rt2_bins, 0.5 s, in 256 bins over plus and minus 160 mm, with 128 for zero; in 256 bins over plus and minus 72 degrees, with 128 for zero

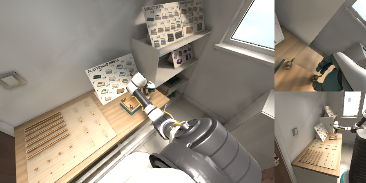R 447 -495 88, 0 0 -100, -3 -100 0, 25, tips 17 27 124, 24 66 125, 6 67 125, -10 40 66, -21 39 59. Base. Head -40 46. Camera 54 -57 707, 53 -44 -72, -64 -77 0

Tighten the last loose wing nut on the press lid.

0 101 127 183 128 128 131 95 127 115 128 128 142 128 128 142 129 128 128 128 128 128 128 128 128 128 128 128
